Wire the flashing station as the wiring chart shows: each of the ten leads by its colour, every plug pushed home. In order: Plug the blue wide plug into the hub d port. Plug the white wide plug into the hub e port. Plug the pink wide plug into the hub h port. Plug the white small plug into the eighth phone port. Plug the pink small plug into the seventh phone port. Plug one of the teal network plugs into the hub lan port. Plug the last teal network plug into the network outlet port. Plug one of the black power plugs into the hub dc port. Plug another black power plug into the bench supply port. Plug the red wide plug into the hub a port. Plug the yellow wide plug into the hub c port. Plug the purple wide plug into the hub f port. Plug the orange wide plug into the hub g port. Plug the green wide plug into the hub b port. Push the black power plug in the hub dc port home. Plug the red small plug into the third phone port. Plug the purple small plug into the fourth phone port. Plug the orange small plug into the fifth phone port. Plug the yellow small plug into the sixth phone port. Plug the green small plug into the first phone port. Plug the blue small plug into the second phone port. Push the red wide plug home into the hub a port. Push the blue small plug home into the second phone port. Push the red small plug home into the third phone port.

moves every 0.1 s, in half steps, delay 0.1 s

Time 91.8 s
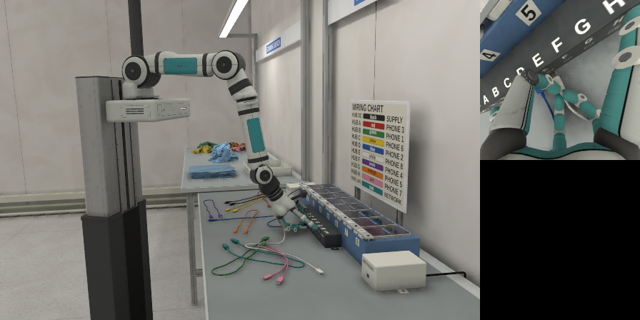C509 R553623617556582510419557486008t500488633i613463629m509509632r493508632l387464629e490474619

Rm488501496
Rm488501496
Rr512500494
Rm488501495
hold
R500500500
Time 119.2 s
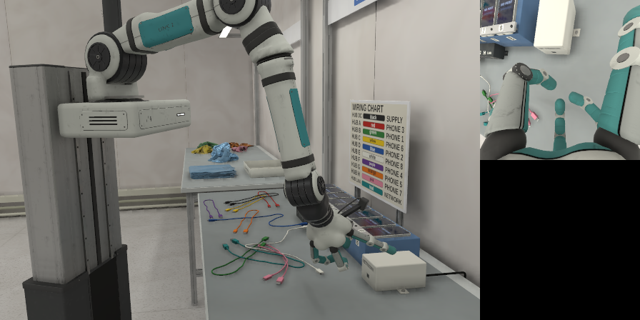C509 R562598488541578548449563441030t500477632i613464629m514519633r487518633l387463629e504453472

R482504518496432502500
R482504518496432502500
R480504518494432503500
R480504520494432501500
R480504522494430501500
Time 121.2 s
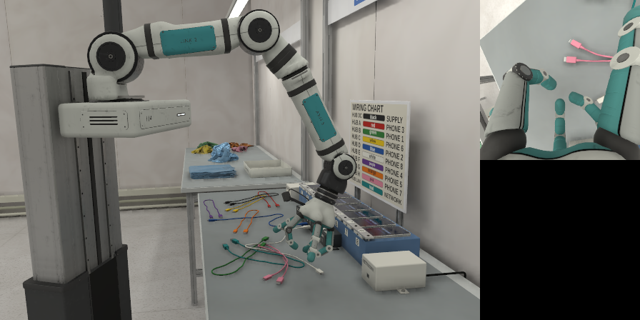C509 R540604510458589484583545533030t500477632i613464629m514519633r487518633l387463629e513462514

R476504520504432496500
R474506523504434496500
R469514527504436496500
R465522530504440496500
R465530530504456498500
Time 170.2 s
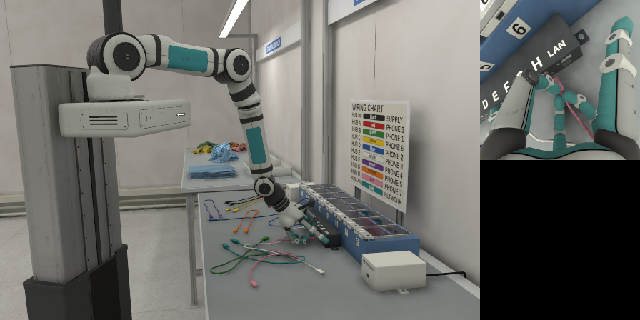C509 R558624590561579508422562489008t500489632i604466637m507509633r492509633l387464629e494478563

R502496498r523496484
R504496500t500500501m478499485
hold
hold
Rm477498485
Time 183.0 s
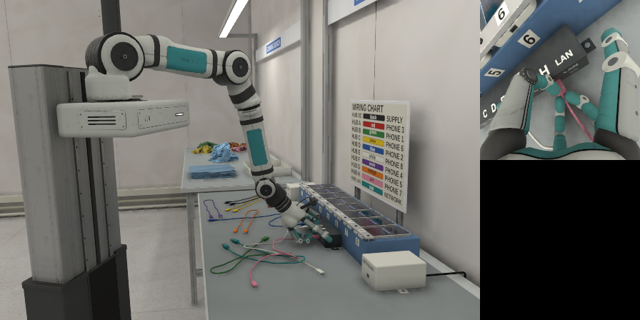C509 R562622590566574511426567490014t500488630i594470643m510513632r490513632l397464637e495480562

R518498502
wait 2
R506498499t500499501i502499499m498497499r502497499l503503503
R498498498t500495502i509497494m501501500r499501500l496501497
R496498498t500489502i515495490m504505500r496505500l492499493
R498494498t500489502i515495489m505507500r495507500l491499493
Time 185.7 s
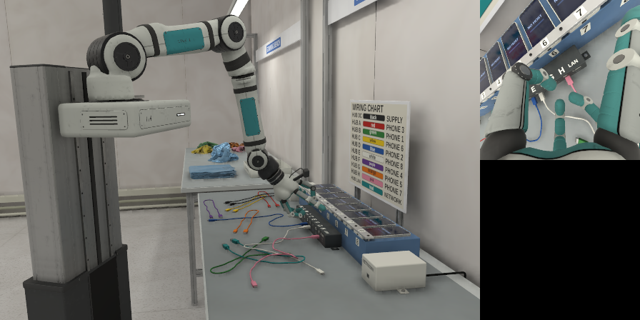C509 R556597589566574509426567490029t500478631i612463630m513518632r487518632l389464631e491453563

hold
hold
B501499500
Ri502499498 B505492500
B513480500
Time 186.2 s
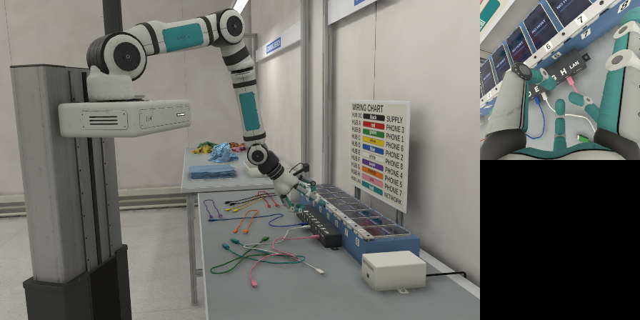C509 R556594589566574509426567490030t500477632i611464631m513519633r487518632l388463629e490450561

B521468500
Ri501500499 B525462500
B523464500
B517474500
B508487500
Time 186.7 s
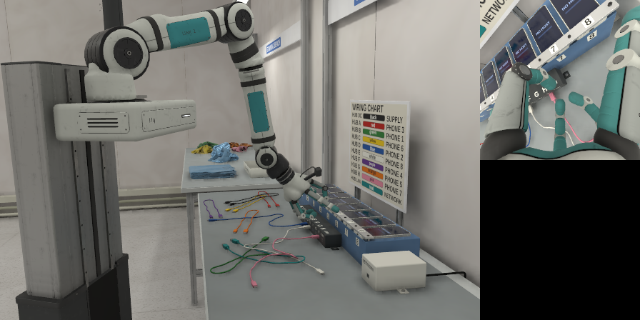C509 R563594566566574510426567490030t500477632i612464630m513519633r487519632l388463629e497451541

hold
Ri502499498
hold
hold
Ri501500499
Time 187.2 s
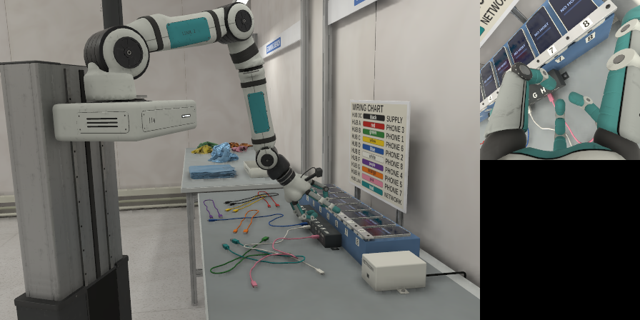C509 R563594568566574509427567490030t500477632i612463630m513519633r487519632l388463629e497451540

hold
hold
hold
R492508481500512502500
R490516463501526506500i502499498
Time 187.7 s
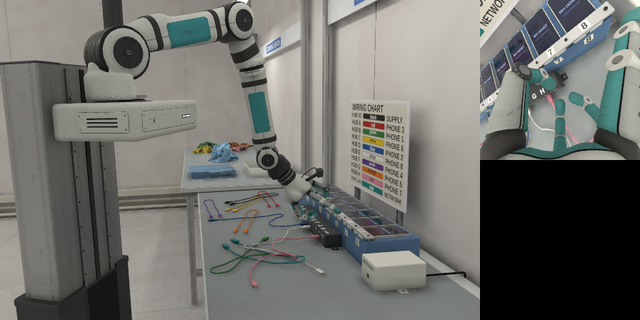C509 R563594567566574508426567491030t500477632i611464631m513519633r487519632l388463629e497451540

R490516461501538510500
R491510467499546514500
R491510469501550514500i501500499
R491510469503552514500
R491510467506554516500
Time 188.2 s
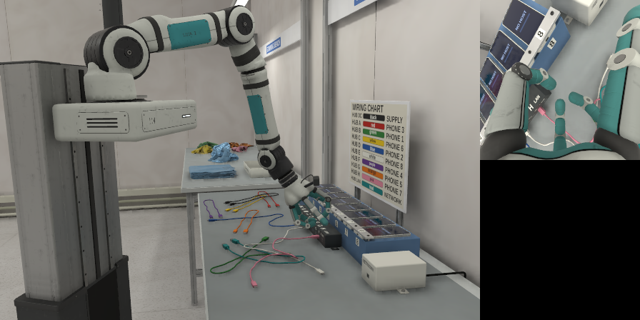C509 R560599555554582482423557527030t500477632i612464630m513519633r487519632l388463630e497453541

R490512463508560515500
R490514459510566515500
R488514457512568515500i502499498
R488514457514568515500
R488520455515566513500
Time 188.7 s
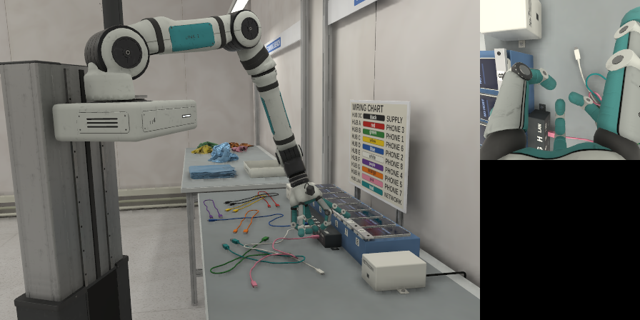C509 R558604545528590466444544570030t500477632i612464630m513519633r487519632l388463630e501456537

R489526453517562508500i500500499
R490534459511544505500
R491540469506522503500
R492528483502508500500i503499497
Ri504499496
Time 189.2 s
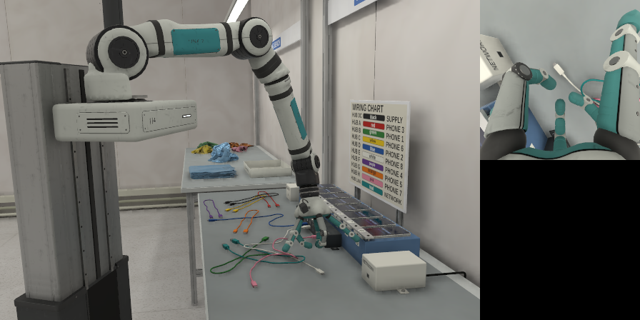C509 R555613535508595469475532591030t500477632i609465633m513519633r487519632l388463630e508463530

R498498498500500500500i504499496
Ri504499496
hold
Ri504499496
R499512490500494500500
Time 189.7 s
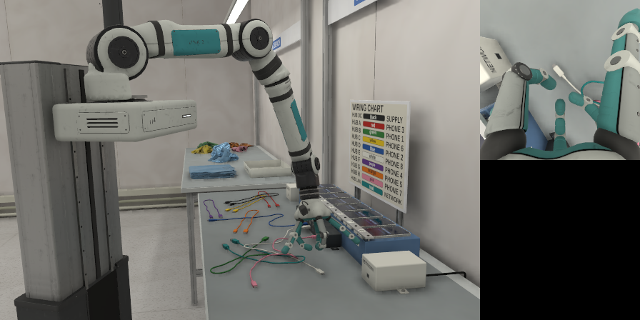C509 R555613535509595468475533591030t500477632i610464631m513519633r487519632l388463630e508464530

R498528480500486500500i504499496
R499538474500482500500
R500538476502484498500
R498532482500488498500
R499524490500494500500
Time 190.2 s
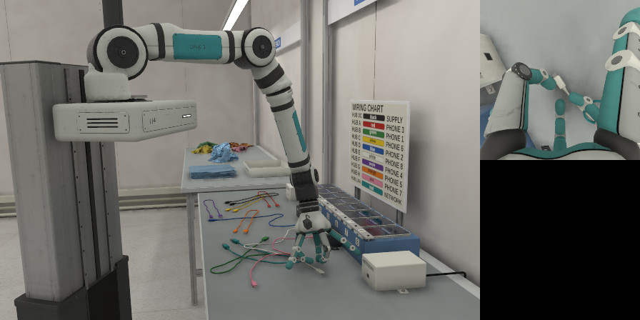C509 R555623529513594470463533587030t500477632i611464631m513519633r487519632l388463630e510471527

R498520496
R498518498
R498512498
hold
Rr499501501
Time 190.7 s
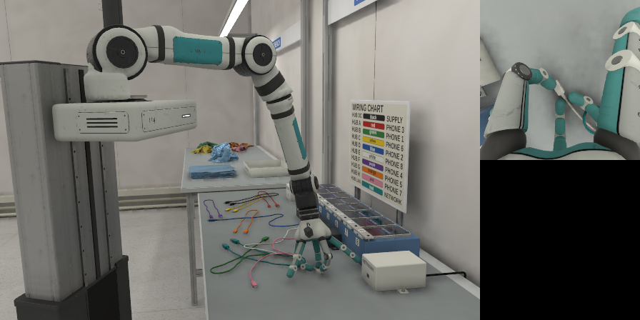C509 R555627529513595471462532587029t500477632i611464631m514518632r487518632l388463630e511475527

hold
Rt500501500i501499498m499500501r500500501
R498504498t500505501m497497501r502497501
Rt500508501m495494501r504494501
R498504496498500498500t500510500m493492500r506492500
Rt500502499i503499497m498499499r501498499
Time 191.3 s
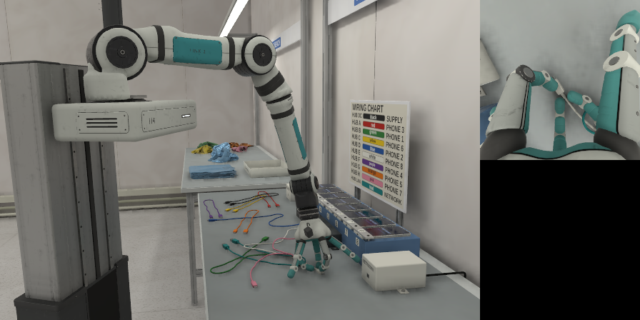C509 R555627530513595471462532587020t500482633i609465633m512514633r489514633l388463630e511475527

Rt500504497i501500499m497498498r503497498l505502504
Rt500504498i498501502m497498498r503497498l506502505
R498502496t500504498i496501503l506502505
Ri496501503l506502505
Rl506502505
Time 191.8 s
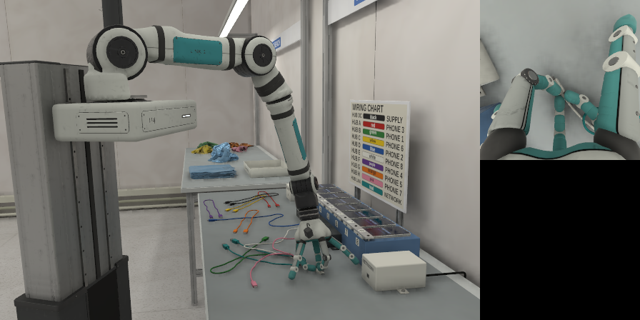C509 R555627530513595471462532587010t500489630i605466636m510511632r492510632l393465634e511475527

Ri496501503l506502504
Ri496502503l506502504
Rl506502504
Rl507502504
Ri498500501
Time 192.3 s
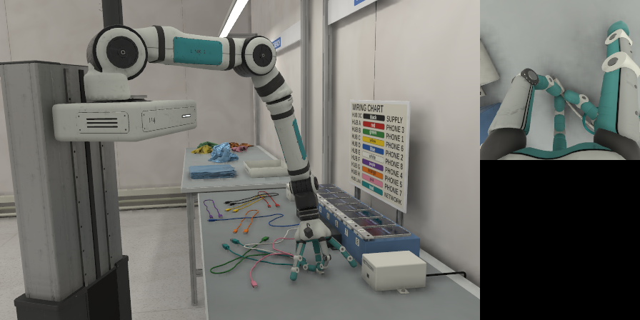C509 R555627530513595471462532587010t500489630i600468640m510511632r492510632l402468640e510475527

Ri498500501
Ri498500501
Ri498501501
Ri498501501
Ri498501501
Ri497501501
Ri497501501
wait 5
R498496496
R498490496
R498478496
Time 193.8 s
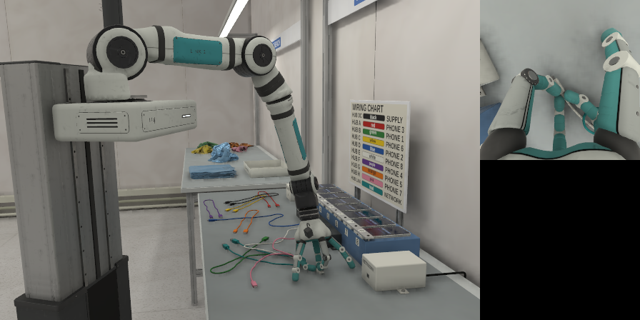C509 R555627529513595470463532587009t500489630i593470643m510511632r492510632l406469643e511475527

R498470498
R498464500
R498462500
R498474498
R498488498
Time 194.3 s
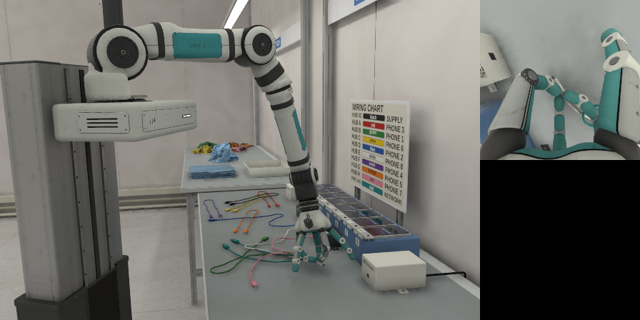C509 R555620529513595470463533587009t500489630i593470643m510510632r491510632l406469643e510467527

hold
R498498498
hold
R498496498500498500500
R500484502498490498500
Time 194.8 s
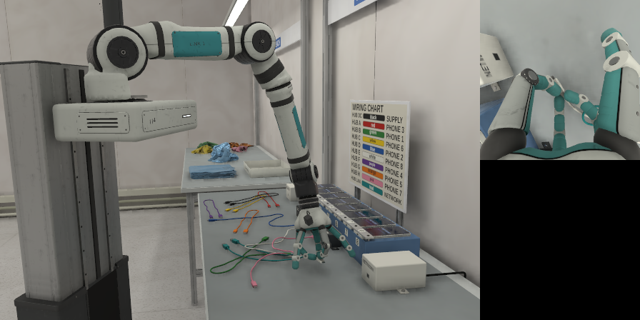C509 R555618529513594470462533587009t500489630i593470643m510510632r491510632l406469643e510466527

R503470506494480497500
R503458510489468493500
R503450512487460491500
R507446513489458491500
R507450513491458491500
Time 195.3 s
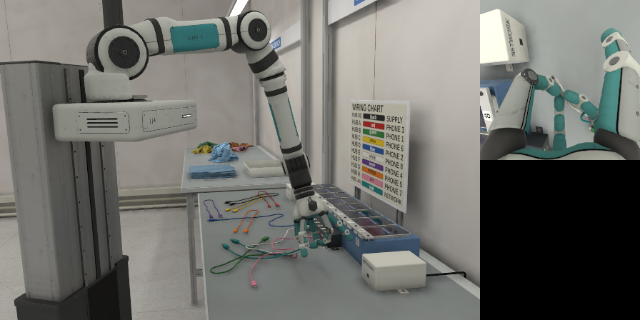C509 R558608532527591468443542570009t500489630i593470643m510510632r491510632l406469643e507459530

R510460515493456491500
R514470519495454492500
R518484522496454496500
R518494524498454498500
R514498519500454500500
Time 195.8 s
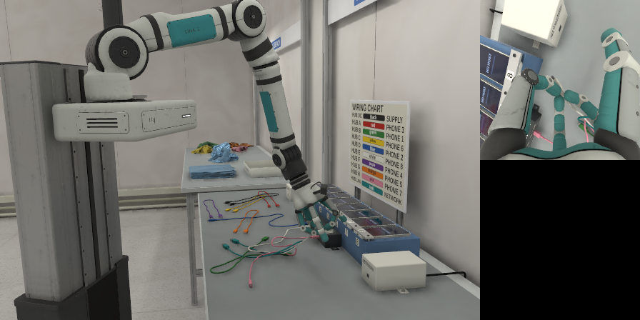C509 R563600538544587479421549538009t500489630i593470643m510510632r491510632l406469643e504450531

R512496515502454500500
R511496511502454500500
R509498509500456500500
R511500507500458500500
R517504508502464498500
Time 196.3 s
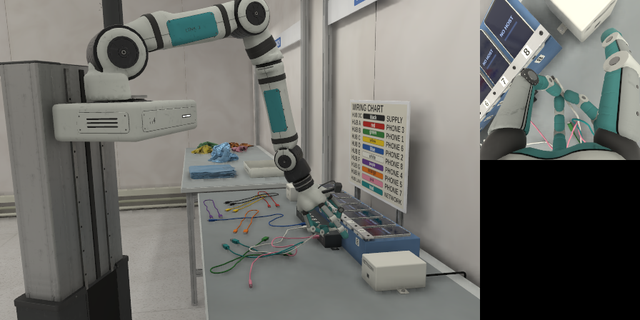C509 R566601542548588499412548501009t500489630i593470643m510510632r491510632l406469643e506449527

R527510507502478498500
R535514505500490500500
R535514505
R533512505
R516506502
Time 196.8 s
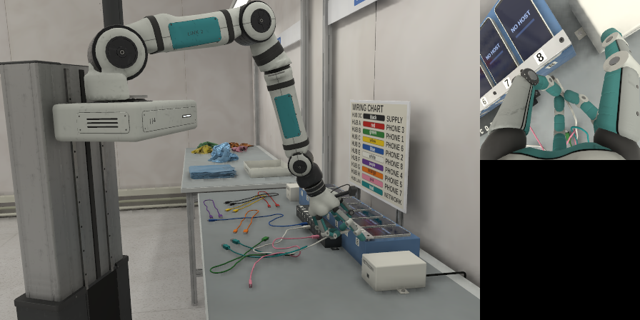C509 R575604545548588506413548488009t500489630i593470643m510511632r491510632l406469643e510454523

hold
R498498498
hold
hold
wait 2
R502504498
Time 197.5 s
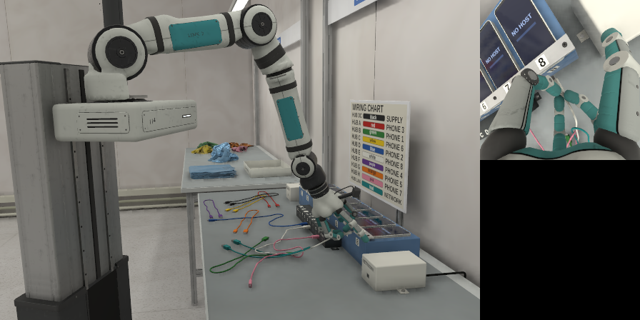C509 R577605545548587506413548488009t500489630i593470643m510511632r491510632l406469643e511456523

R508508499
hold
hold
hold
hold
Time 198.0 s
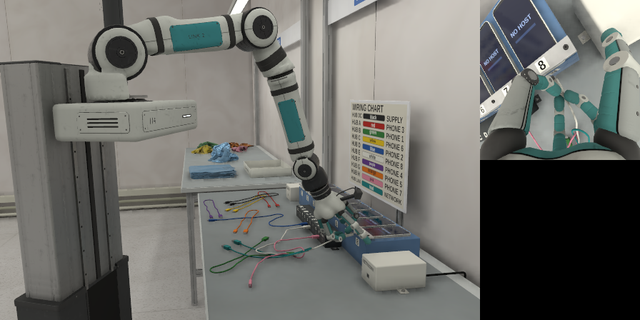C509 R578607545548587506413548488009t500489630i593470643m510511632r491510632l406469643e511458523

hold
Rt500500501i502499499l498500499
Rt500499502i510497494m498500500r501500500l490497494
R500500498500498502500t500497502i514495491r501501500l484495490
R502500498500494504500t500497502i513496491m499501500r500502500l485495489
R504500498500494504500t500497502i510497492l489496491
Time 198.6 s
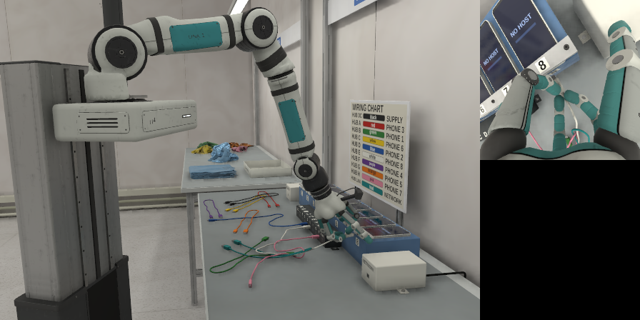C509 R579607545547588507413548487011t500488631i603466637m509511633r491510633l396466636e511458522

R502500498498494504500i508498494m499500500
R502500498498494504500i505498496m498500500r501501500
Rr502501500
Rm498499499
hold
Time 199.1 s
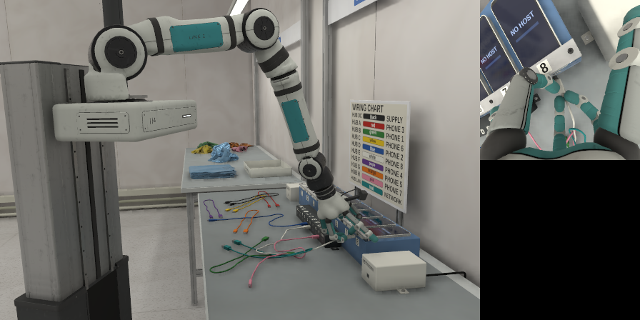C509 R580607545544590508412545483014t500486633i613463629m509513634r491512633l388463630e512459521

Rm498498498
Rr503500499
hold
R494498497
Rr503499499
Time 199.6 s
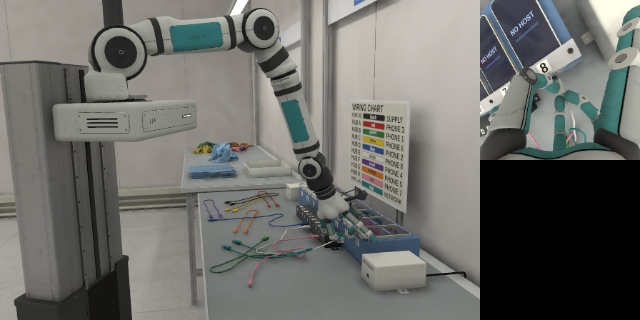C509 R580607545544589508412545483014t500486633i613463629m509512634r491512633l388463630e512459521

Rm497497498
Rm497497497
Rt500500499r503500498
Rr503500498
Rm496498497
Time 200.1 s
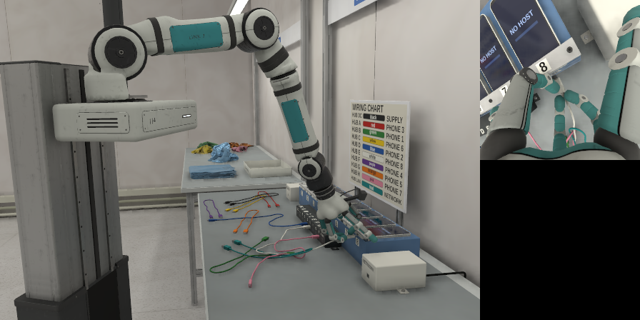C509 R579607545544590508412545483013t500486632i613463629m509511633r491511633l388463630e512459521

Rm496498497
R498494498t500501501
R498492498
R498492500m495498497r504500499
R498492500
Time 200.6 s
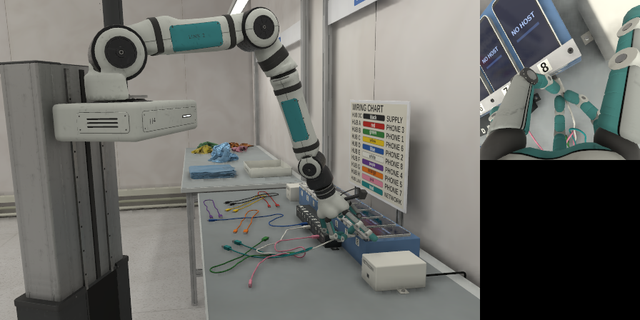C509 R580607545544590508412545483012t500486633i613463629m509511633r491511632l388463630e512459521

R500492500
R500492498t500499500m495498496
R500492498
R502494498
R504496500
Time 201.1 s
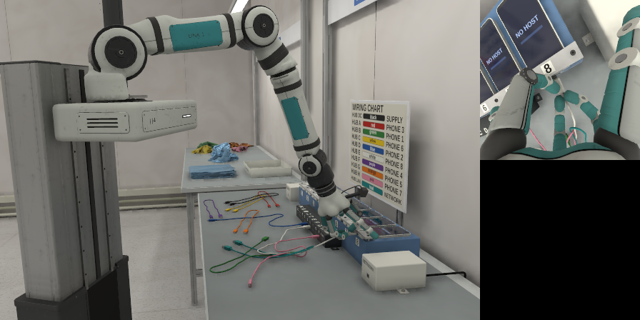C509 R580605546544590508412545483012t500486632i613463629m509512633r491511633l388463630e512458521

R506496497502502500500r504500498
R506496497502504498500
R508494497500506498500m495496496
R508492497500506498500m495495495
R510492497502506496500m495493495r505498497
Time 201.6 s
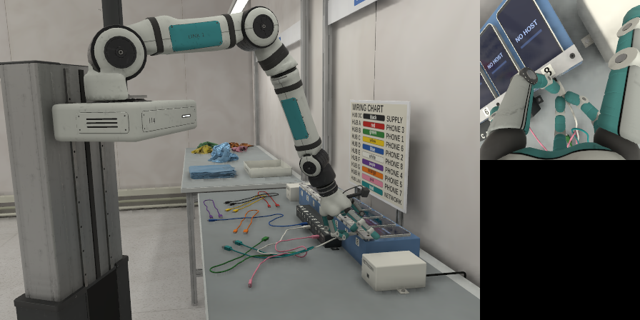C509 R582605546544590507412545486016t500486633i613463629m509515634r491513634l388463630e512458521

Rr505497497
Rm495491494
R506494499500500498500m494491494r506495496
Rm494490493r506494496
Rm494490493
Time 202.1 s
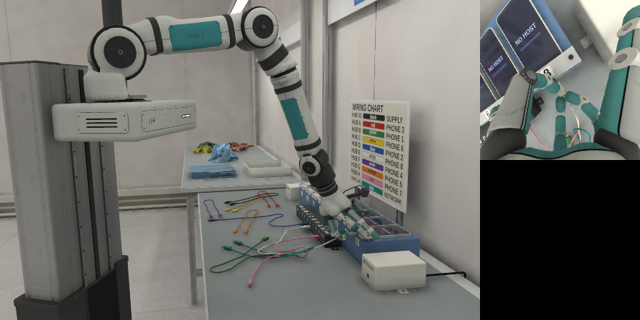C509 R582605545545589506412545488016t500486633i613463629m509515634r491514634l388463630e512458521

Rm493489493r506493495
R502494498m493489492
R494494497500500500500m493489492r505493495
R490496497m493490492r506494495
R488498497500500500500
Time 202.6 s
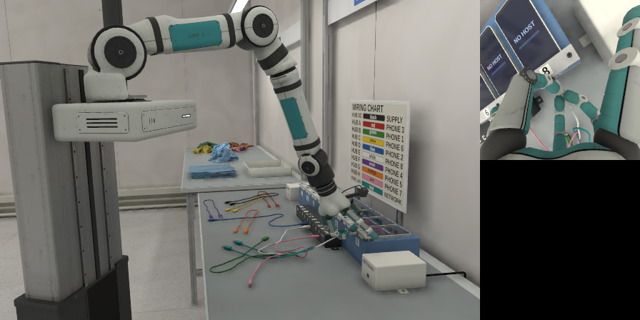C509 R581605545544589506412545488012t500486633i613463629m509510633r491510633l388463630e512458521

R490498497
Rr506499496
Rt500501500m493496494
Rr506500497
Rm492498494r506501497
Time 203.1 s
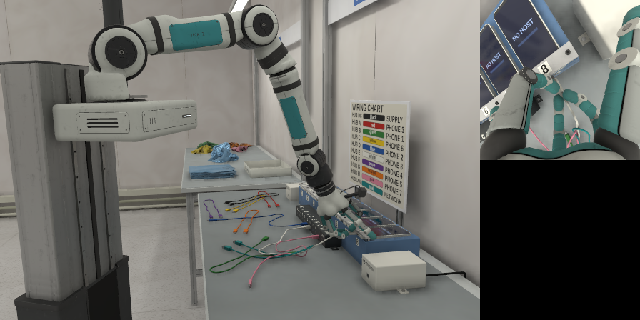C509 R580605545544589506412545487009t500486633i613463629m509508632r491508632l388463630e511457521

Rm492498495r506502497
R494500499m492499495
R494504499r507502497
R496504498m493499495
R500502498m493499495r507502497
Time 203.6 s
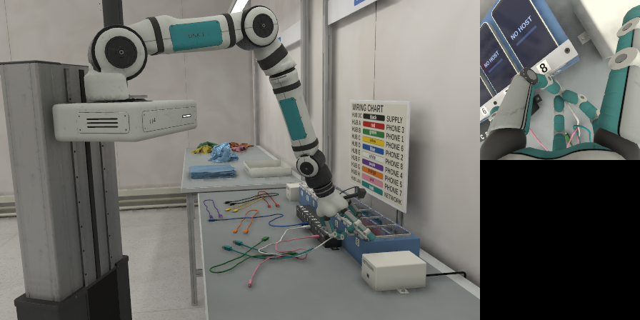C509 R579606545544589506411545487010t500487632i613463629m508509632r491510632l388463630e511458522

R502500498r507502498
R502498498m493500496
R502498498t500499501r508501498
R502498498
R502496498
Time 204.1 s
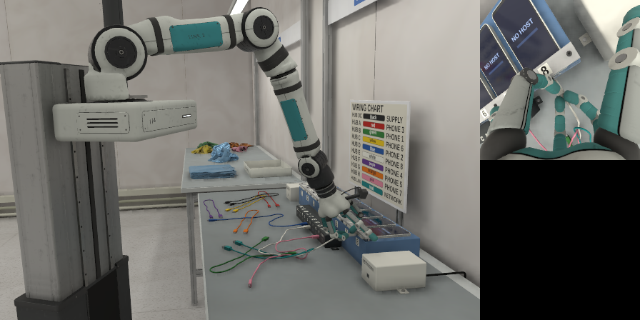C509 R581606545544589506412545487012t500486632i613463629m509511632r492512632l388463630e512459521

R502494500r507500498
hold
R500496498
hold
Rm491497495r506498497
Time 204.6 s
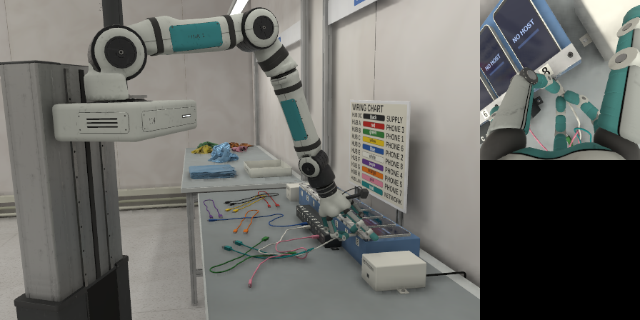C509 R581606545544589506411545487014t500486633i613463629m509512633r492513633l388463630e512459521

hold
R494498497
R488500497
R488502497r507498497
R490502497
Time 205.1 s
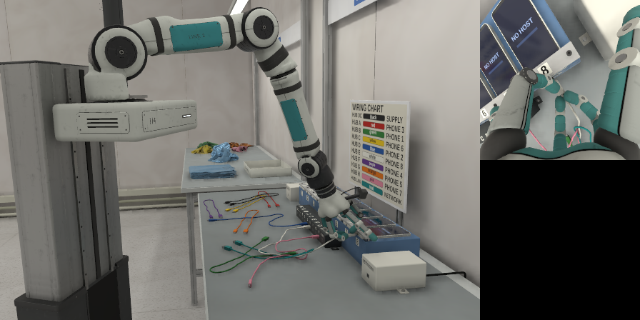C509 R580606545544589506412545488013t500486633i613463629m508511633r492512633l388463630e512459522

R496502496t500500499
R500500498r507498497
R502496498
R504496498
R504496498r506498497
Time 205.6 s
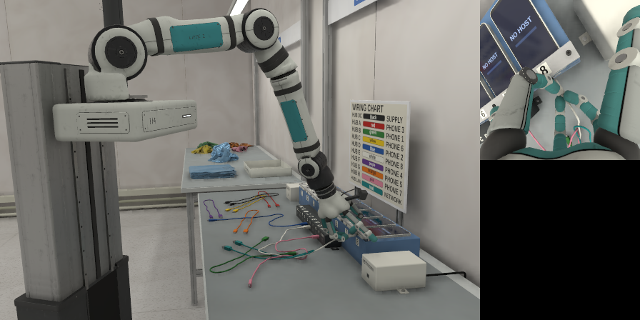C509 R581607545544589506411545487012t500486632i613463629m508511633r492512633l388463630e512459522

R504494500
Rt500500501
hold
Rr507497497
hold
hold
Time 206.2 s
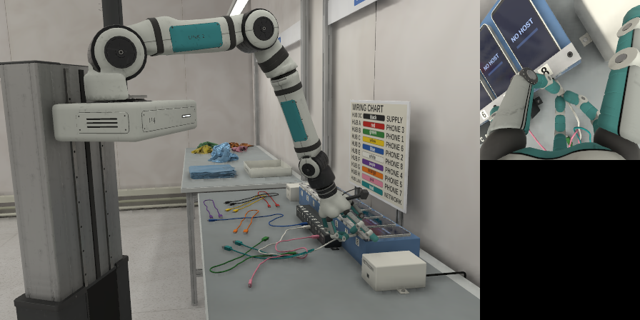C509 R581607545544590506411545487013t500486633i613463629m508512633r492512633l388463630e512459521

R504494498r507496496
R508492497m492497494
R510492499m492496494
R510492499
hold
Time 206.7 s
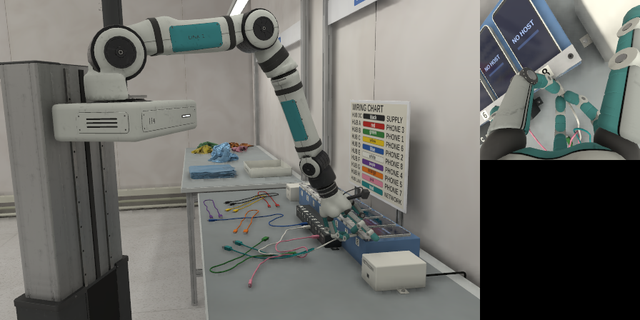C509 R582606545544590506411544487014t500486633i613463629m508513633r492513634l388463630e512459521

Rr506494495
Rm492494493
hold
Rr506493494
R508492499m492493493
R510492499
R514490501r507492494
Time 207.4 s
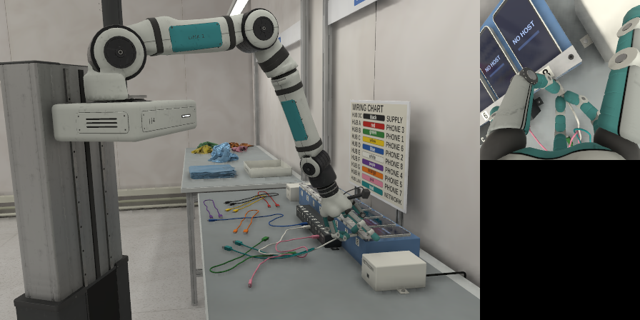C509 R582606545544590506411544487014t500486633i613463629m508513633r491513633l388463630e512459521

R516490500m492493493
R516492500502500496500m492493493
R518490500m492492492r507492493
R522490500
R522488502r507491493
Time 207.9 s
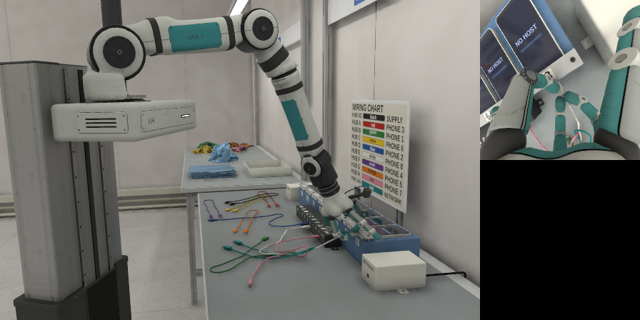C509 R583606545544590506411545487015t500486633i613463629m508514633r491514634l388463630e512460521

R520486502501502494500m492490491r508489492
R520488502m493489491
R520488502m493488490r508487491
R522490500m492487490
R522492500m492486489r508486490
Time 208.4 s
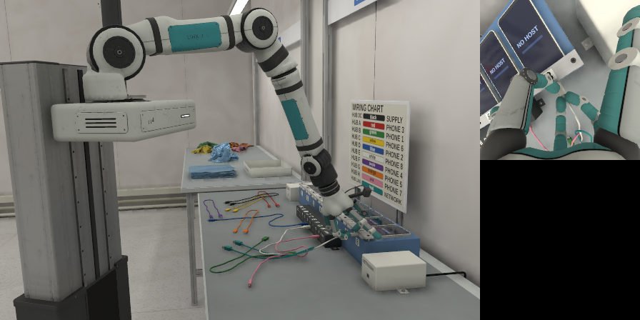C509 R583605546545589506412545488017t500486633i613463629m508515634r491515634l388463630e512459521

Rr508485490
Rm492485489
Rr508485489
R522490502m492485488r508484489
R520490500t500498500m494487489r507486489
R506494499t500494500m496490489r504490490
R496496496t500491500m499494490r501494491
